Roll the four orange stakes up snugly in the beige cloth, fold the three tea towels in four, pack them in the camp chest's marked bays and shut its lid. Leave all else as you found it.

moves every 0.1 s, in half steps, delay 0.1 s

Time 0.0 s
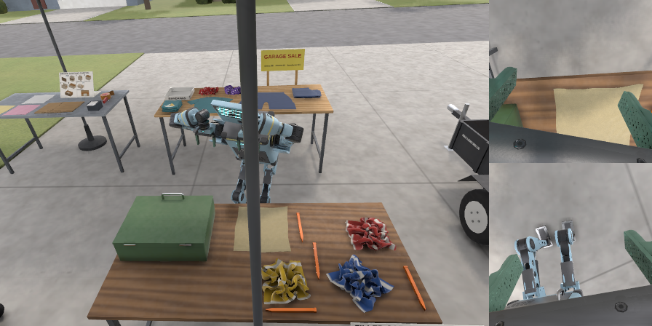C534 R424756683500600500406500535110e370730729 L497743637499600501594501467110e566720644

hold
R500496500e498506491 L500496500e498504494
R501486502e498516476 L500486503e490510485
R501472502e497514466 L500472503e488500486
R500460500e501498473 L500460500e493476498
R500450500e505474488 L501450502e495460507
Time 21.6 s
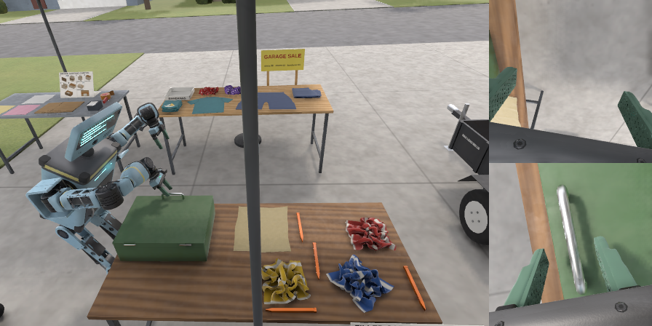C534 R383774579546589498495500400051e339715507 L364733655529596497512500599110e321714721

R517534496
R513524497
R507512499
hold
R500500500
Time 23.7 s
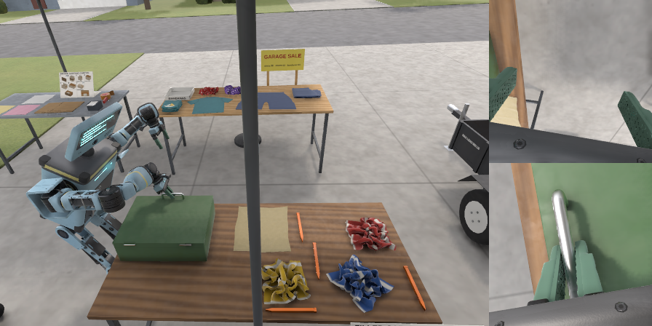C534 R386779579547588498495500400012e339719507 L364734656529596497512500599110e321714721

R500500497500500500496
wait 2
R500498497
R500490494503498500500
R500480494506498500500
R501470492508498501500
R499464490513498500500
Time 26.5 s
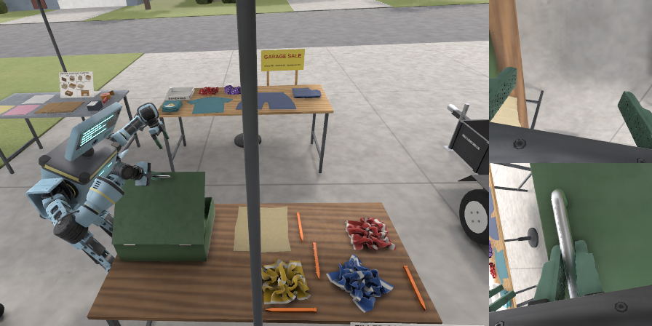C534 R384722549549563560497571429012e312720462 L364733656529596497512500599110e321714721

hold
hold
R505496488502500499500
R506486474506502498500
R508474457513502497500
R506466445519502497500
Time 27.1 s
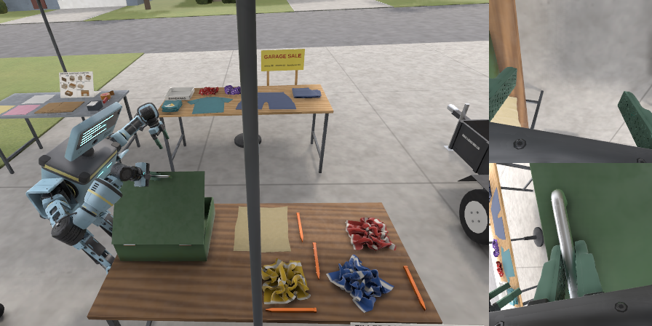C534 R384720546550560562497573432012e309721460 L364733656529596497512500599110e321714721

R506464437521502497500
R507466434524502498500
R507468434524502498500
R507470434521502497500
R507474431521502497500
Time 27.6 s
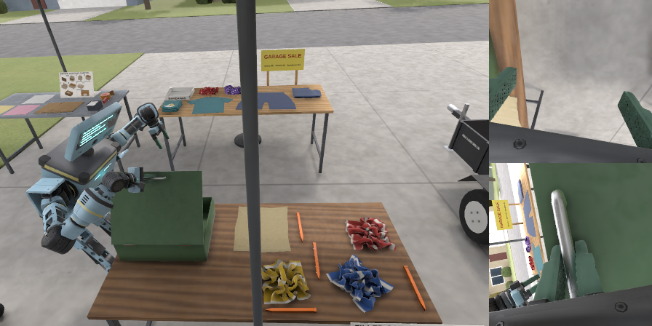C534 R383710531551545573497586449012e300727454 L364733656529596497512500599110e321714721

R507476431524502498500
R507478431524502498500
R505480429524504498500
R505484429523504496500
R504486428523504496500
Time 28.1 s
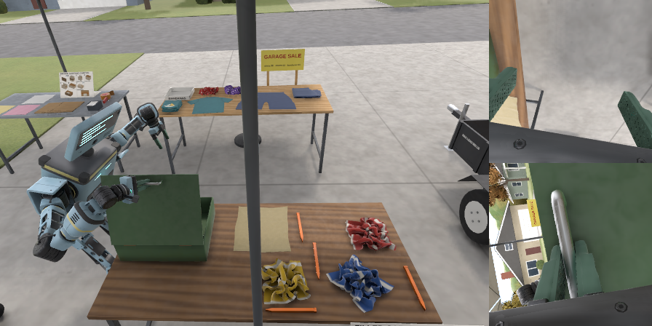C534 R382704513552528581498595469012e292733449 L364733655529596497512500599110e321714721

R504488428524504498500
R504490428524504498500
R503494429521506497500
R501496436520506499500
R500498442520504499500
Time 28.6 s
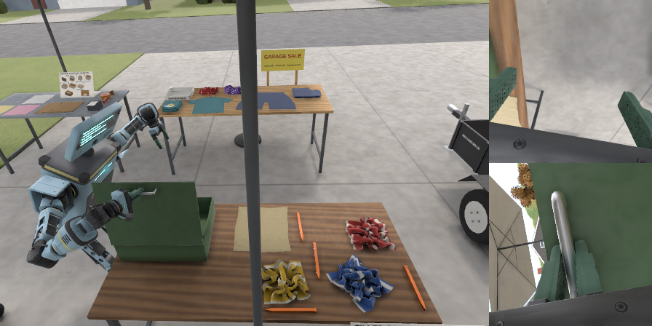C534 R381703495554510584499599489012e286738447 L364733655529596497512500599110e321714721

R499498443520504499500
R499498456516502497500
R499496477
R500496494502502499500
hold
